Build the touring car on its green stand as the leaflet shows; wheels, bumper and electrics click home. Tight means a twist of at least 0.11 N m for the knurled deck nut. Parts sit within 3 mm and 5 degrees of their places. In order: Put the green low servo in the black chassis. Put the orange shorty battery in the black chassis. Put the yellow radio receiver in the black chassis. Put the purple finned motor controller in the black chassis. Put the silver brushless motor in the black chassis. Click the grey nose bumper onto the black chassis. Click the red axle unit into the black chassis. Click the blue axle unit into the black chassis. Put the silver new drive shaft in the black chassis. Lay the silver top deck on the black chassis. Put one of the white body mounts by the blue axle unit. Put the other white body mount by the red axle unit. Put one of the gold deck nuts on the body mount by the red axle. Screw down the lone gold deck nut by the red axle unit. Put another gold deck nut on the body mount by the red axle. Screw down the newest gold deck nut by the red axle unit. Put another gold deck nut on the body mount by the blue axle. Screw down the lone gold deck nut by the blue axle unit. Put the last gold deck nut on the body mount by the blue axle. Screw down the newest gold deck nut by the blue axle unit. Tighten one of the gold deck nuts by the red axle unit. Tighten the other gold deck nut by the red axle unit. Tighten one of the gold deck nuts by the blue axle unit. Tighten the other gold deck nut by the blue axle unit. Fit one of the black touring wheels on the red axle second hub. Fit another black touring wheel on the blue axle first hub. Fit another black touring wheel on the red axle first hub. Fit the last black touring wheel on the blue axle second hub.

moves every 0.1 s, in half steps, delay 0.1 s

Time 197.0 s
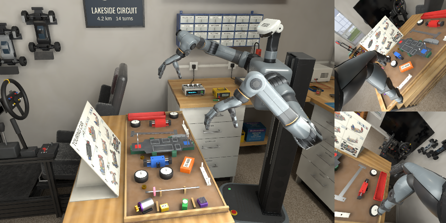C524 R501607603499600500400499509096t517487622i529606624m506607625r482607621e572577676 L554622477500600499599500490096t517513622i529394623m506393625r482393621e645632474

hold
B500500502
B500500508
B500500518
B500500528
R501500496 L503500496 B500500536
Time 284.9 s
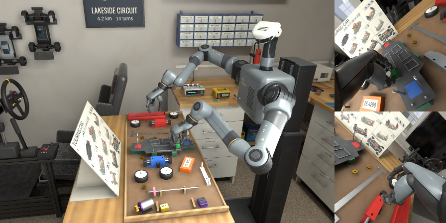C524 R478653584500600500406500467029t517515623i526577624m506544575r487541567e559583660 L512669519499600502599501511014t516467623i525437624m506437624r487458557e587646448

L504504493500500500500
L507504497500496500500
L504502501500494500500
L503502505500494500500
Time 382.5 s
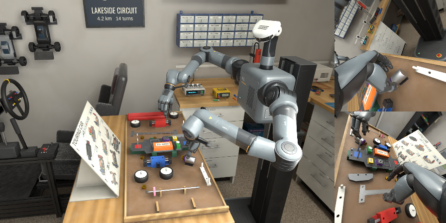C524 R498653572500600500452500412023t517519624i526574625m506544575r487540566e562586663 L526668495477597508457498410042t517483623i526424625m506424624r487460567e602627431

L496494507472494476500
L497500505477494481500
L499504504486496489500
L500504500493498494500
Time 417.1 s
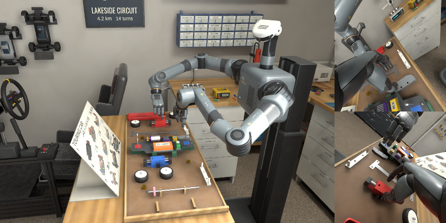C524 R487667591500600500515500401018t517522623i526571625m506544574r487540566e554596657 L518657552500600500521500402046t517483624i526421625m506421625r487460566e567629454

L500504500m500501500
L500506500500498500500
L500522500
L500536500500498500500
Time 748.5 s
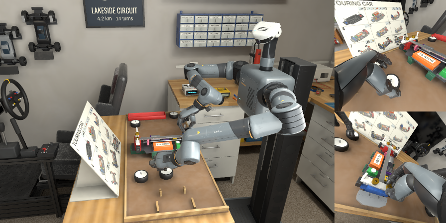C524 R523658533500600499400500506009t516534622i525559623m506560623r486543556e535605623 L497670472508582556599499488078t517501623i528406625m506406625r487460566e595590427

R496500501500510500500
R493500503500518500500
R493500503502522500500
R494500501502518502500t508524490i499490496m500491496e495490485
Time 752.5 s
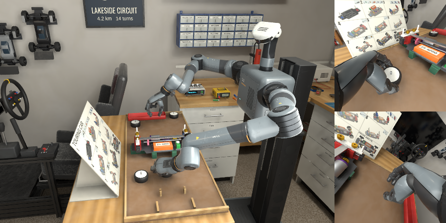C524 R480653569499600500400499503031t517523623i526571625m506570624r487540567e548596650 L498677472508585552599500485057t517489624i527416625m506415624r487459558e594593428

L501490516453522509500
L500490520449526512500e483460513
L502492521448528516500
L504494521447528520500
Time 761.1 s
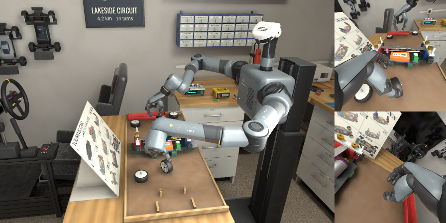C524 R480653569499600500400499503031t517523623i526571625m506570624r487540567e548596650 L494662480540587530561499421075t516499623i528408625m506408624r487460566e575613439

L515508489
L507510493
L503504496500498500500
L500500500
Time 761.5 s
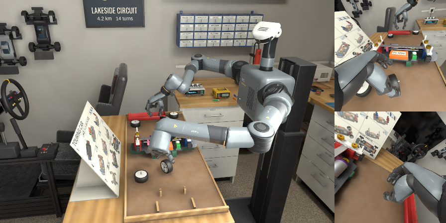C524 R480653569499600500400499503031t517523623i526571625m506570624r487540567e548596650 L496663478539587530563499422075t516499623i528408625m506408624r487460566e578613436

hold
hold
L500500500
L500510500502502500500
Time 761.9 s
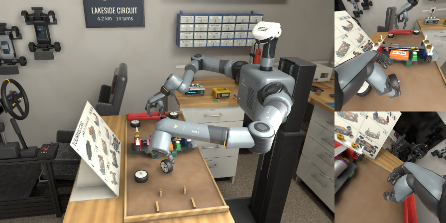C524 R480653569499600500400499503031t517523623i526571625m506570624r487540567e548596650 L496663478539587530564498423075t516499623i528408625m506408624r487460566e579613436

L500528500
L502542502
L500546502500502500500
L500544500
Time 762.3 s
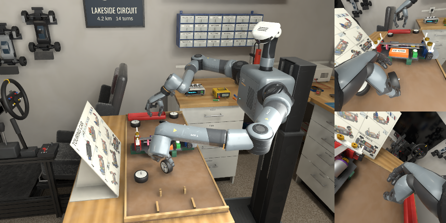C524 R480653569499600500400499503031t517523623i526571625m506570624r487540567e548596650 L496668478539587531563499422075t516499623i528408625m506408624r487460566e578615437

L500538500
L500526500
hold
hold
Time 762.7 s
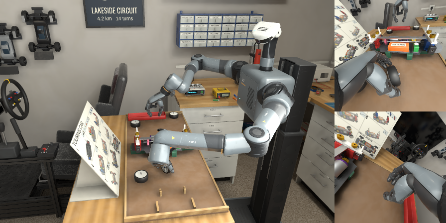C524 R480653569499600500400499503031t517523623i526571625m506570624r487540567e548596650 L496676478540587530562499422075t516499623i528408625m506408624r487460566e577619439

Lt500497500i500503500m500503500
Lt500491500i499509500m500509500
Lt500488500i499512500m500512500
Lt500488500i499512500m500512500
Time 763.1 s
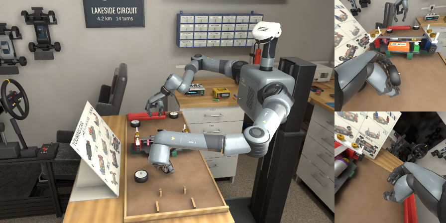C524 R480653569499600500400499503031t517523623i526571625m506570624r487540567e548596650 L496676478539587530562499422065t516494624i527413625m506413624r487460566e577619439

Lt500499500i500502500m500506500
Lt501484499i500506500m500505499r500500499
Lt503467495i499514499m500512497r500500497
Lt504455489i498521497m500518495
Lr500500497
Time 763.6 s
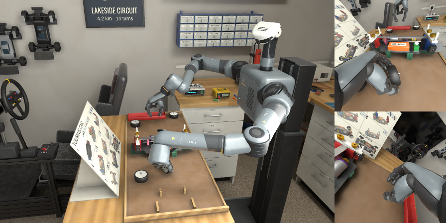C524 R480653569499600500400499503031t517523623i526571625m506570624r487540567e548596650 L496676478539587530562499422057t516490624i527417625m506418625r487460565e577619439

Lt505456488i498525496m500522494r500500497
hold
Lr500500497
Lr500500497
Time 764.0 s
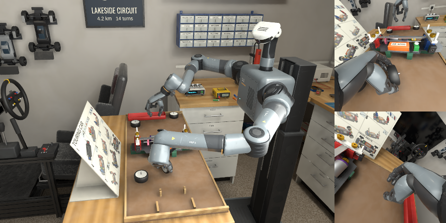C524 R480653569499600500400499503031t517523623i526571625m506570624r487540567e548596650 L496676478539587530562499422055t515489624i527417625m506418625r487460561e577619439

L502498500
L502488500r500499498e499488496
L498474500500498500500
L489464504498488498500
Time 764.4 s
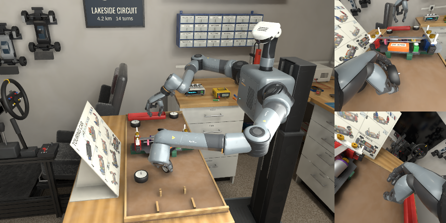C524 R480653569499600500400499503031t517523623i526571625m506570624r487540567e548596650 L496674478539587530562499422055t515489624i527417625m506418625r487459558e577618438

L478462508497478495500t506457488r500499499
L461470511493462493500
L446480516492446490500
L435490519492438488500r500499499
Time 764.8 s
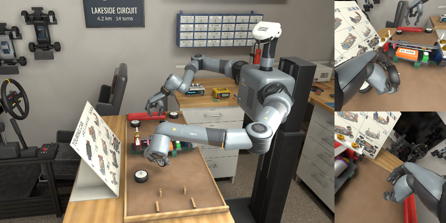C524 R480653569499600500400499503031t517523623i526571625m506570624r487540567e548596650 L490668480536586535578494437055t515489624i527417625m506418625r487458557e578614437

L432496523493434486500
L431498527493432484500
L431502529495434485500e470478518
L436506532498440487500e469486522
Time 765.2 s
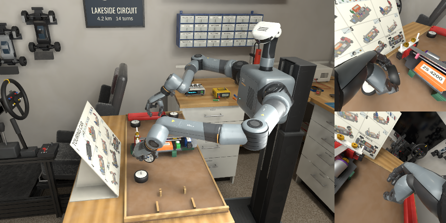C524 R480653569499600500400499503031t517523623i526571625m506570624r487540567e548596650 L475667485525585546596481481055t515489624i527417625m506418625r486457557e574611438

L445510530500448490500t507457488
L464516527500464492500
L481516523499482496500
L493510515
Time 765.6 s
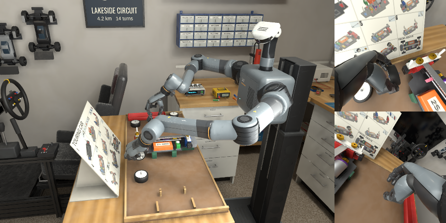C524 R480653569499600500400499503031t517523623i526571625m506570624r487540567e548596650 L465669491516584552596474512055t517489624i527417625m506418625r486457557e568610444

L499504506
L500500500500498502500
hold
L500500500500500500500
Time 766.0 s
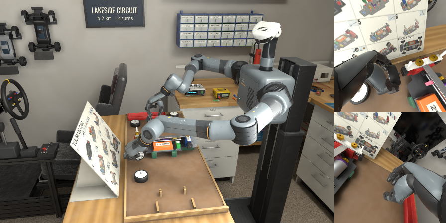C524 R480653569499600500400499503031t517523623i526571625m506570624r487540567e548596650 L464670493515584552596475514055t517489624i527417625m506418625r486457557e567610445

hold
hold
hold
L502500502
L499500504
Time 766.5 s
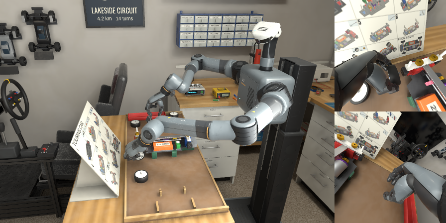C524 R480653569499600500400499503031t517523623i526571625m506570624r487540567e548596650 L464670493515584552596475514055t517489624i527417625m506418625r486457557e567610445

L498502508
L498500510
L500500510
L500498510
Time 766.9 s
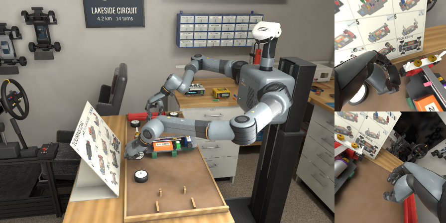C524 R480653569499600500400499503031t517523623i526571625m506570624r487540567e548596650 L464670494515584552596475514055t517489624i527417625m506418625r486457557e566611445

L500500510
L498500510
L498500510
L500498510
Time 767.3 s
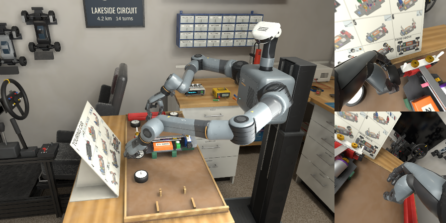C524 R480653569499600500400499503031t517523623i526571625m506570624r487540567e548596650 L463670496515584552596475514055t517489624i527417625m506418625r486457557e566611446

hold
L499500506
hold
hold
L500500512
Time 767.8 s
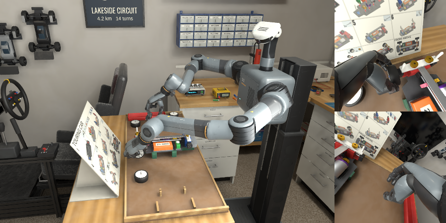C524 R480653569499600500400499503031t517523623i526571625m506570624r487540567e548596650 L463670497515584552596475514055t517489624i527417625m506418625r486457557e565611446

L498498518
L497498524
L498500528
R501500506 L498500528
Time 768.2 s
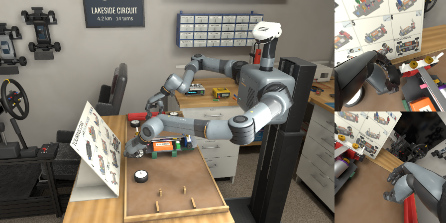C524 R480653568499600500400499502031t517523623i526571625m506570624r487540567e548596650 L463670498514584552596475515055t515489624i527417625m506418625r486457557e565611447

R500500508498500500500 L498500528
hold
R499502506 L499500526
R499502506 L499500524t506456488
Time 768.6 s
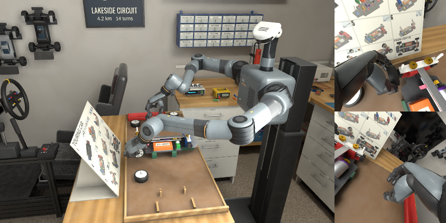C524 R480652568499600500400499502031t517523623i526571625m506570624r487540567e548596650 L463670498514584552595475515055t514489624i527418625m506418625r486457557e565611447

L502500513
L504500501t505466493i499518497m500516496
L502500498t501488499i500506499m500506499
R500500500 L502500500t500501500i500499500m500499500
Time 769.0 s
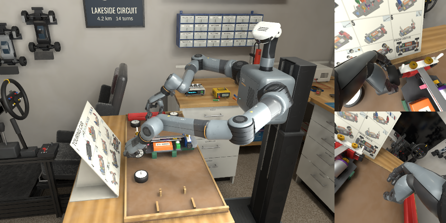C524 R480653569499600500400499503031t517523623i526571625m506570624r487540567e548596650 L463670498514584552596475515055t514490624i527417625m506418625r486457557e565611447

R501500496 L504500501t499501500
R499500496 L504500501502500500500t500501500i500498500m500498500
R498500498 L502500500t500502500i500498500m500498500
L502500500t500506499i500495500m500495500r500501502
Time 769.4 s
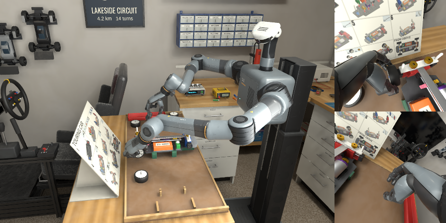C524 R480653569499600500400499503031t517523623i526571625m506570624r487540567e548597650 L463670498514584552596475514061t514492623i527415625m506416624r486457557e565611446

Lt501509500i501490500m500489500r500501505
Lt502506500i501492500r500503506
Lt502502500i500497500m500496500r500502506
Li500502500m500502500r500501505
